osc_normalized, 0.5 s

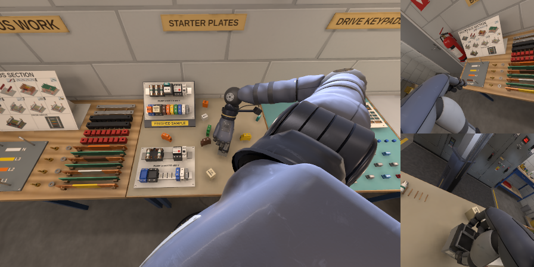R 272 -369 90, 0 0 -100, -47 88 0, 29, tips 15 17 124, 15 78 125, 7 44 70, -10 40 62, -21 40 56. L 495 358 431, 0 0 -100, -100 0 0, 96, tips 15 12 123, 21 -106 124, 4 -106 125, -13 -107 122, -28 -104 102. Base. Head -44 57. Camera 101 -49 728, 39 -37 -84, -69 -72 0

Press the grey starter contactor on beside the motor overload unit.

[0.132, 0.155, 0.164, -0.002, -0.002, -0.546, 0.70, 0.000, 0.000, 0.000, 0.000, 0.000, 0.000, 0.000, 0.001, -0.028, 0.001, 0.008, -0.024, -0.004, 0.000, -0.019, 0.000, 0.000, 0.000, 0.000, 0.000, 0.000, -1.00, 0.000, 0.000, 0.000, 0.000, 0.000, 0.000, 0.000, 0.000, 0.000, 0.000, 0.000, 0.000, 0.000, 0.000, 0.000, 0.000, 0.000, 0.000, 0.000, 0.000]
